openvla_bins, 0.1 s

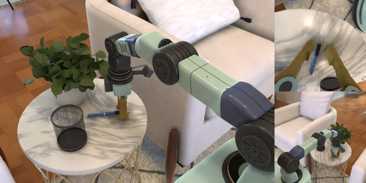R -44 53 880, 1 76 65, 15 64 -76, 29. Camera 1104, -1 -76 -65

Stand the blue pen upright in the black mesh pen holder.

128 129 129 128 128 128 75
